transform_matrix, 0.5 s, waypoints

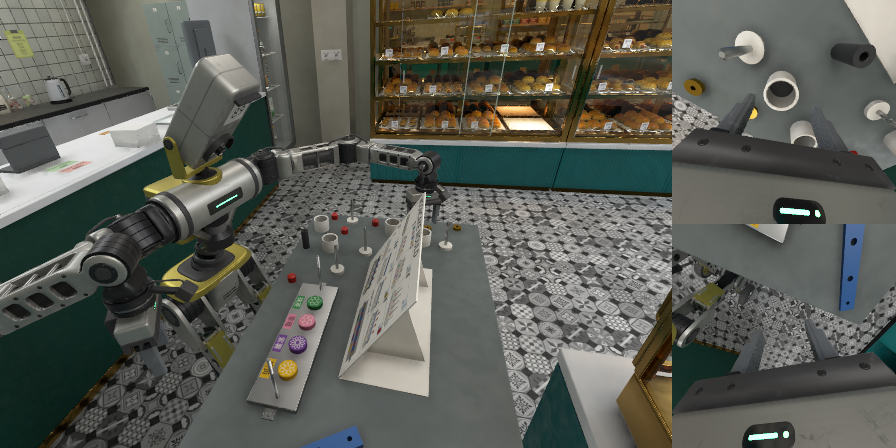R 295 -360 1043, 0 0 -100, 78 -62 0, 57. L 513 437 934, -1 0 -100, -71 -70 1, 77. Base. Camera 783 -521 1529, -46 72 -52, 86 51 -6
right matrix: 0.622 0.783 -0.001 0.295 0.783 -0.622 0.001 -0.360 0.000 -0.002 -1.000 1.043; gripper: 0.057
left matrix: 0.701 -0.713 -0.010 0.513 -0.713 -0.701 0.000 0.437 -0.007 0.007 -1.000 0.934; gripper: 0.077
base: 0.000 0.000 0.000

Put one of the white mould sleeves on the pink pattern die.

right matrix: 0.622 0.783 -0.002 0.294 0.783 -0.622 0.002 -0.360 0.000 -0.003 -1.000 1.043
left matrix: 0.707 -0.707 -0.001 0.521 -0.707 -0.707 0.002 0.437 -0.002 -0.001 -1.000 0.883
